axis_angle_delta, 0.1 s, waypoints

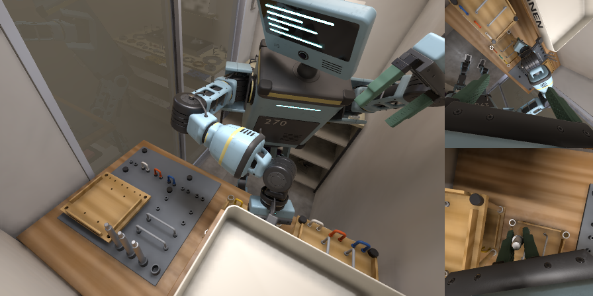R 597 -134 202, 34 -1 -94, -1 -100 0, 17. L 498 9 583, 3 -43 -90, 22 -88 42, 110. Base. Camera 851 -291 780, -72 2 -70, -7 99 10

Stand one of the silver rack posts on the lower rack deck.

right position: 2.8 3.3 -2.9; rotation: -0.01 -0.05 1.00 4.9; gripper: 0.0
left position: -0.1 0.0 -0.1; rotation: 0.88 0.34 -0.33 0.4
base: 0.0 0.0 0.0
